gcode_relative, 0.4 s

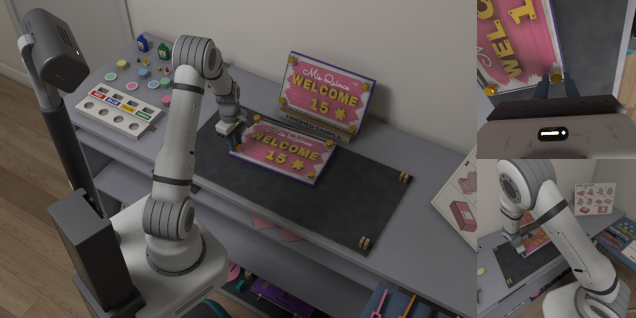R 479 268 55, 2 -7 -100, -97 -23 -1, 30. Base. Camera -318 -828 1487, 40 54 -74, 77 -63 -5

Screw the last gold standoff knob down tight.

G91 G1 X0.5 Y-1.2 Z0.0 A2.4 B0.8 C40.0 S30.0
